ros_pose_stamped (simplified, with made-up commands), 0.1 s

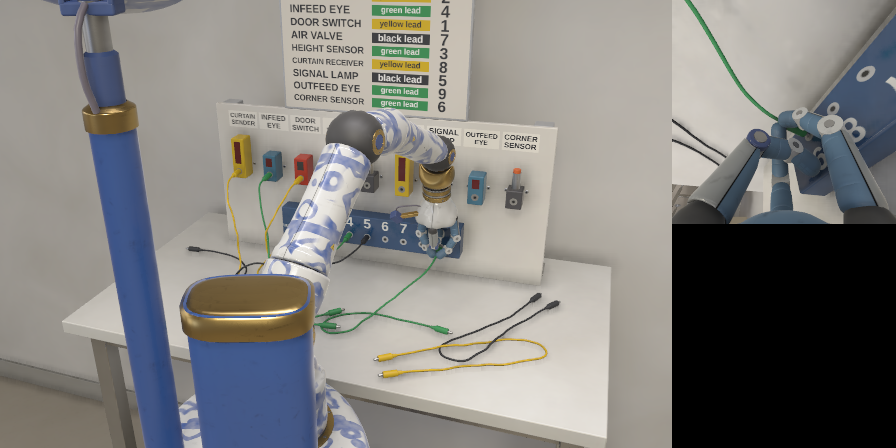R 572 -304 86, 15 -5 -99, 93 -33 16, 13, tips 0 28 100, 8 -3 141, -7 -3 141. Base. Camera -794 -107 781, 91 2 -41, 1 -100 -2
pose: {position: {x: 0.5722, y: -0.3042, z: 0.0860}, orientation: {x: 0.814, y: 0.576, z: 0.045, w: 0.064}}
gripper: {position: 0.0129}
thumb: {thumb_x: 0.0000, thumb_y: 0.0275, thumb_z: 0.1000}
index: {index_x: 0.0076, index_y: -0.0027, index_z: 0.1407}
middle: {middle_x: -0.0072, middle_y: -0.0029, middle_z: 0.1407}
base: {forward: 0.0000, left: 0.0000, turn_left: 0.000}

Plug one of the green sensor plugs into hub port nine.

pose: {position: {x: 0.5746, y: -0.3047, z: 0.0880}, orientation: {x: 0.813, y: 0.575, z: 0.053, w: 0.071}}
gripper: {position: 0.0128}
thumb: {thumb_x: 0.0000, thumb_y: 0.0276, thumb_z: 0.1003}
index: {index_x: -0.0078, index_y: -0.0014, index_z: 0.1323}
middle: {middle_x: 0.0074, middle_y: -0.0014, middle_z: 0.1331}
base: {forward: 0.0000, left: -0.0003, turn_left: 0.000}
